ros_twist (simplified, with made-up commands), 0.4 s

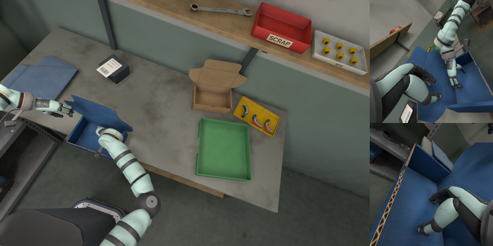R 540 -11 864, 1 1 -100, 49 87 1, 61, tips 10 2 104, 18 75 106, 4 77 105. L 533 107 1042, 14 -17 -98, -47 86 -21, 25, tips 12 -21 104, 18 -58 106, 3 -58 106. Base. Camera 336 -354 1757, 43 0 -90, 30 -94 15

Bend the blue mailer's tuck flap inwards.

right_twist: {linear: {x: 0.000, y: 0.000, z: 0.000}, angular: {x: 0.00, y: 0.00, z: 0.00}}
right_gripper: {position: 0.060}
right_thumb: {thumb_x: 0.000, thumb_y: 0.000, thumb_z: 0.000}
right_index: {index_x: 0.000, index_y: 0.003, index_z: -0.001}
right_middle: {middle_x: 0.000, middle_y: 0.002, middle_z: -0.001}
left_twist: {linear: {x: 0.026, y: -0.028, z: 0.091}, angular: {x: -0.21, y: -0.08, z: 0.70}}
left_gripper: {position: 0.025}
left_thumb: {thumb_x: 0.000, thumb_y: 0.000, thumb_z: 0.000}
left_index: {index_x: 0.000, index_y: 0.000, index_z: 0.000}
left_middle: {middle_x: 0.000, middle_y: 0.000, middle_z: 0.000}
cmd_vel: {linear: {x: 0.000, y: 0.000}, angular: {z: 0.000}}
